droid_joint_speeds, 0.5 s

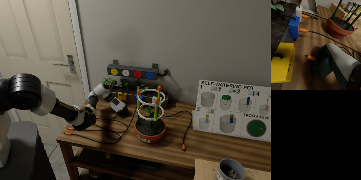R joints 18 31 61 -10 -95 139, 363 -615 -4, 19 -28 -94, -83 -55 0, 0, tips 18 35 106, 19 54 107, 6 44 67, -10 41 60, -21 40 54. Torso joints 377. Base. Camera -618 -363 823, 80 -27 -54, -33 -95 0

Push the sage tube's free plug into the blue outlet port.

[-0.10, 0.16, 0.37, 0.12, -0.29, -0.16, 1.00, 0.001, 0.005, -0.001, 0.001, -0.005, -0.002, 0.000, 0.001, -0.007, -0.002, 0.003, -0.007, -0.001, 0.003, -0.005, 0.000, 0.000, 0.000, 0.000]
